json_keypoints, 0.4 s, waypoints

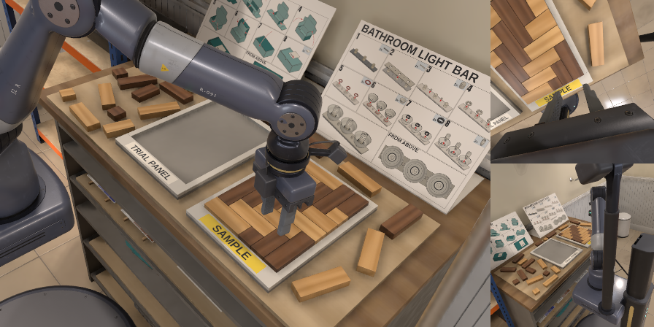R 363 -459 142, 0 0 -100, -24 -97 0, 43. Base. Camera -100 -798 741, 56 51 -65, 72 -69 8
{"arm": {"points": [363.3, -459.7, 261.8, 370.6, -428.7, 141.9, 355.5, -489.7, 141.7]}, "base": [0.0, 0.0, 0.000]}

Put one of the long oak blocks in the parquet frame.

{"arm": {"points": [402.6, -562.4, 186.4, 413.9, -533.1, 66.4, 391.1, -591.7, 66.4]}, "base": [0.0, 0.2, 0.000]}
